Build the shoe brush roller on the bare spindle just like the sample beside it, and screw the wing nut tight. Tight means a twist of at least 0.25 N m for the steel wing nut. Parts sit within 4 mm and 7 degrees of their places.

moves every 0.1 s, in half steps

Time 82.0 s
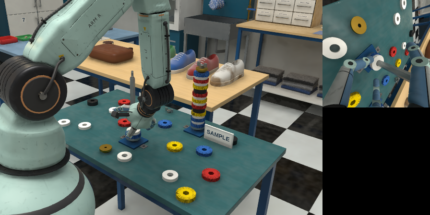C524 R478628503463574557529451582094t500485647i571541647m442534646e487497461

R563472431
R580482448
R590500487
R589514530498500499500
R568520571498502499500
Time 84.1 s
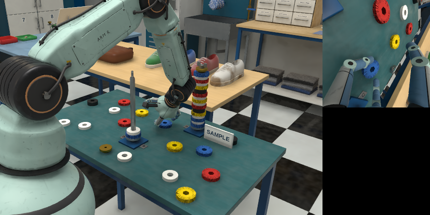C524 R501638544468574559534451580094t500485647i571541647m442534646e491516476

R504516510
R503522508498502499500
R501522503
R500514500500500500500
hold
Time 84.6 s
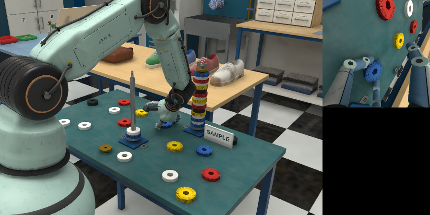C524 R501643546468575559534451580094t500485647i571541647m442535646e491520477

Rm500498501
R499502502m499497501
Rm507493501
Rm514489501
hold
hold
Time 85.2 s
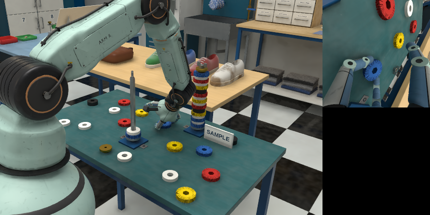C524 R501643546468574559534451580089t500484647i571541647m449530647e491520477

Rt500502499
hold
Rt500504498
hold
Rt500505497
Rt500505497
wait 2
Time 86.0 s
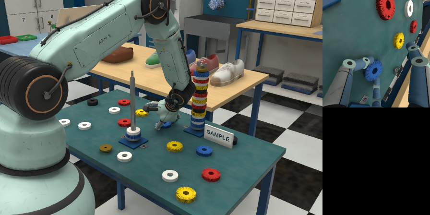C524 R501643546468574559534451580089t500485646i571541647m449531647e491520477

R500486500
R500468500
R498438495500496500500
R496412490500494500500
R492400482500488500500
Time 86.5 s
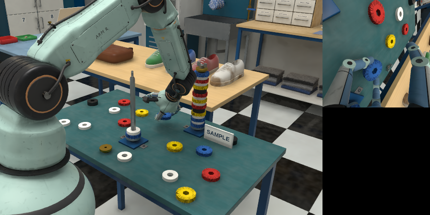C524 R501630545467574558532451581089t500485646i571541647m448530647e488510474

R491398475500484500500
R489396469499480502500
R485398468499478502500
R481398466499480502500
R480396466499482502500
